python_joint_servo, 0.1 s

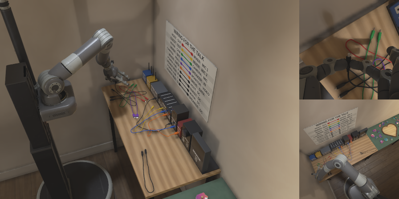R joints -15 63 40 102 95 -43 -17, 518 427 86, 33 14 -93, 80 -56 20, 4, tips 0 -16 158, 30 96 176, 0 12 160, -30 105 172. Torso joints 919. Base. Camera 155 -1349 1382, 26 72 -64, 94 -35 -1
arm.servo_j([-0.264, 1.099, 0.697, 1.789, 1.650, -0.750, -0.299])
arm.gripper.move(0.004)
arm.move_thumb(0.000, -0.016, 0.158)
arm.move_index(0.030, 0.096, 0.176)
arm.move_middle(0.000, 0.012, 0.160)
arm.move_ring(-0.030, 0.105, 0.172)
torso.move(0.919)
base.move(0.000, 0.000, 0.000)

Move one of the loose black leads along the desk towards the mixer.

arm.servo_j([-0.142, 1.026, 0.735, 1.917, 1.445, -0.666, -0.185])
arm.gripper.move(0.000)
arm.move_thumb(0.000, -0.004, 0.150)
arm.move_index(0.030, 0.095, 0.176)
arm.move_middle(0.000, -0.007, 0.148)
arm.move_ring(-0.030, 0.107, 0.171)
torso.move(0.924)
